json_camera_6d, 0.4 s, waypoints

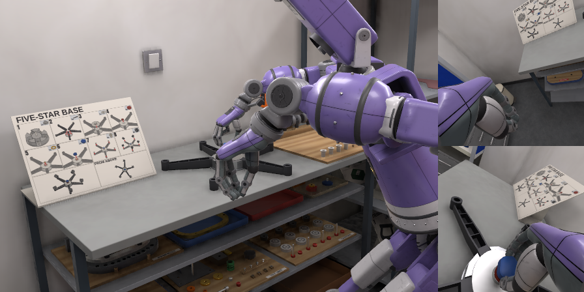R 35 -7 1734, 4 96 29, -96 12 -25, 34, tips 14 22 124, 24 71 125, 6 72 125, -10 43 56. L 40 88 946, 4 96 29, 95 5 -31, 0, tips 14 -41 123, 22 -50 125, 4 -50 125, -13 -51 122. Base. Camera 582, -4 -96 -29
{"right": {"position": [0.035, -0.007, 1.734], "rotation": [0.275, 0.267, -0.924, -0.961, 0.117, -0.253], "gripper": 0.034, "thumb": [0.014, 0.022, 0.124], "index": [0.024, 0.071, 0.125], "middle": [0.006, 0.072, 0.125], "ring": [-0.010, 0.043, 0.056]}, "left": {"position": [0.040, 0.088, 0.946], "rotation": [0.309, -0.287, 0.907, 0.950, 0.052, -0.308], "gripper": 0.000, "thumb": [0.014, -0.041, 0.123], "index": [0.022, -0.050, 0.125], "middle": [0.004, -0.050, 0.125], "ring": [-0.013, -0.051, 0.122]}, "base": [0.000, 0.000, 0.000]}

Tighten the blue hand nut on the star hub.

{"right": {"position": [0.035, -0.007, 1.735], "rotation": [0.216, 0.272, -0.938, -0.976, 0.092, -0.198], "gripper": 0.019, "thumb": [0.017, 0.054, 0.114], "index": [0.022, 0.057, 0.121], "middle": [0.006, 0.057, 0.120], "ring": [-0.010, 0.043, 0.056]}, "left": {"position": [0.040, 0.088, 0.946], "rotation": [0.309, -0.287, 0.907, 0.950, 0.052, -0.308], "gripper": 0.000, "thumb": [0.015, -0.044, 0.123], "index": [0.021, -0.048, 0.125], "middle": [0.004, -0.049, 0.124], "ring": [-0.013, -0.051, 0.122]}, "base": [0.000, 0.000, 0.000]}
